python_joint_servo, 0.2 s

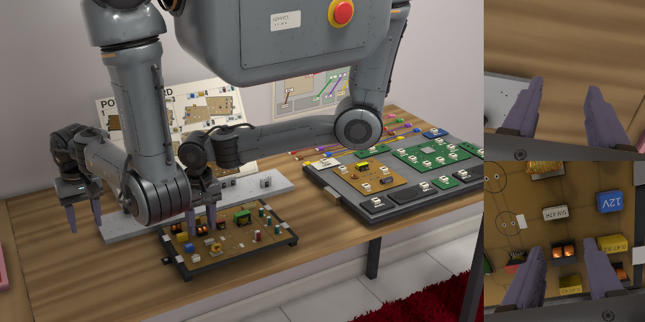R joints -1 0 -53 81 3 -80 50, 266 56 41, 0 0 -100, 0 100 0, 42. L joints -14 -3 8 102 17 -87 -26, 338 313 91, 0 0 -100, -1 100 0, 46. Torso joints 656. Base. Camera -787 451 840, 79 -38 -49, -45 -89 -2
right.servo_j([-0.016, 0.003, -0.923, 1.407, 0.051, -1.393, 0.872])
right.gripper.move(0.042)
left.servo_j([-0.240, -0.049, 0.148, 1.773, 0.302, -1.522, -0.451])
left.gripper.move(0.046)
torso.move(0.656)
base.move(0.000, 0.000, 0.000)

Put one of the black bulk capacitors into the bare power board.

right.servo_j([-0.037, 0.037, -0.902, 1.514, 0.046, -1.460, 0.858])
left.servo_j([-0.166, -0.025, 0.044, 1.684, 0.346, -1.510, -0.360])
left.gripper.move(0.037)
